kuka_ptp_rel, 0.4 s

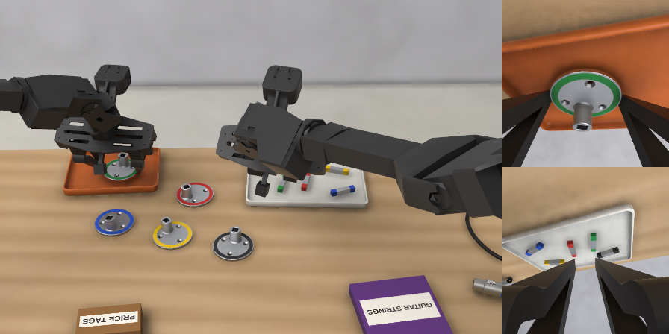R joints 50 38 70 -40 55 75, 520 -91 79, 63 -8 -77, 12 99 -1, 18. L joints 35 38 77 -21 44 49, 565 183 19, 45 0 -89, -2 100 -1, 59. Camera -284 -191 685, 79 14 -60, 18 -98 0

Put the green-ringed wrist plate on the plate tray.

R: PTP_REL {A1 1.68, A2 -5.52, A3 5.60, A4 -0.53, A5 0.85, A6 1.61}
L: PTP_REL {A1 -0.12, A2 0.37, A3 -0.83, A4 0.69, A5 0.78, A6 -0.41}
L: GRIP(54.6)
